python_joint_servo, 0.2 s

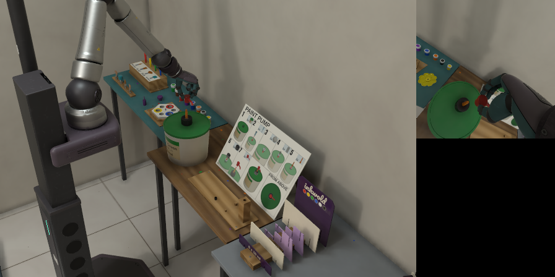R joints -40 37 -30 116 -35 -3 62, 532 104 319, -1 0 -100, 100 -10 -1, 21, tips 15 28 124, 24 65 126, 5 63 125, -10 42 56, -22 42 51. Torso joints 869. Base. Camera -455 -1517 1439, 46 68 -58, 83 -56 0
arm.servo_j([-0.701, 0.643, -0.517, 2.022, -0.604, -0.055, 1.076])
arm.gripper.move(0.021)
arm.move_thumb(0.015, 0.028, 0.124)
arm.move_index(0.024, 0.065, 0.126)
arm.move_middle(0.005, 0.063, 0.125)
arm.move_ring(-0.010, 0.042, 0.056)
arm.move_little(-0.022, 0.042, 0.051)
torso.move(0.869)
base.move(0.000, 0.000, 0.000)

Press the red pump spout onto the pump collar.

arm.servo_j([-0.708, 0.672, -0.500, 2.000, -0.602, -0.072, 1.068])
arm.gripper.move(0.006)
arm.move_thumb(0.018, 0.053, 0.115)
arm.move_index(0.021, 0.050, 0.121)
arm.move_middle(0.006, 0.051, 0.120)
arm.move_little(-0.022, 0.041, 0.051)
